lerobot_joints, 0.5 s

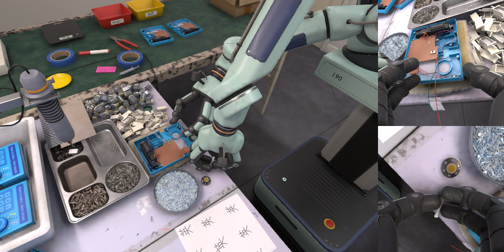R joints -13 60 -17 87 -25 39 47, 672 -189 3, 6 -5 -100, 76 -64 8, 0, tips 0 -11 158, 15 9 159, -15 10 160. L joints -64 105 -36 37 -49 57 157, 680 -335 46, 79 16 -58, 3 -97 -24, 70, tips 0 47 177, 15 -44 178, -15 -47 178. Torso joints 504. Camera 932 65 582, -37 -54 -75, -84 54 3
{"right_j1.pos": -13.1, "right_j2.pos": 60.1, "right_j3.pos": -17.3, "right_j4.pos": 86.9, "right_j5.pos": -25.1, "right_j6.pos": 38.6, "right_j7.pos": 46.9, "right_grip.pos": 0, "right_thumb_x.pos": 0.0, "right_thumb_y.pos": -11.2, "right_thumb_z.pos": 158.4, "right_index_x.pos": 15.2, "right_index_y.pos": 9.0, "right_index_z.pos": 159.2, "right_middle_x.pos": -15.2, "right_middle_y.pos": 10.1, "right_middle_z.pos": 160.4, "left_j1.pos": -63.9, "left_j2.pos": 104.6, "left_j3.pos": -36.5, "left_j4.pos": 37.2, "left_j5.pos": -49.3, "left_j6.pos": 56.5, "left_j7.pos": 157.2, "left_grip.pos": 46, "left_thumb_x.pos": 0.0, "left_thumb_y.pos": 46.5, "left_thumb_z.pos": 176.7, "left_index_x.pos": 15.2, "left_index_y.pos": -44.4, "left_index_z.pos": 178.0, "left_middle_x.pos": -15.2, "left_middle_y.pos": -46.6, "left_middle_z.pos": 178.1, "t1.pos": 504.2}

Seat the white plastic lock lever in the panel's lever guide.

{"right_j1.pos": -13.3, "right_j2.pos": 59.4, "right_j3.pos": -17.3, "right_j4.pos": 87.1, "right_j5.pos": -25.2, "right_j6.pos": 39.2, "right_j7.pos": 46.6, "right_grip.pos": 0, "right_thumb_x.pos": 0.0, "right_thumb_y.pos": -8.0, "right_thumb_z.pos": 157.2, "right_index_x.pos": 15.2, "right_index_y.pos": 7.2, "right_index_z.pos": 159.0, "right_middle_x.pos": -15.2, "right_middle_y.pos": 7.1, "right_middle_z.pos": 158.5, "left_j1.pos": -63.9, "left_j2.pos": 104.6, "left_j3.pos": -36.5, "left_j4.pos": 37.3, "left_j5.pos": -49.2, "left_j6.pos": 56.4, "left_j7.pos": 157.4, "left_grip.pos": 45, "left_thumb_x.pos": 0.0, "left_thumb_y.pos": 45.0, "left_thumb_z.pos": 176.3, "left_index_x.pos": 15.2, "left_index_y.pos": -44.4, "left_index_z.pos": 178.1, "left_middle_x.pos": -15.2, "left_middle_y.pos": -45.4, "left_middle_z.pos": 178.1, "t1.pos": 504.2}
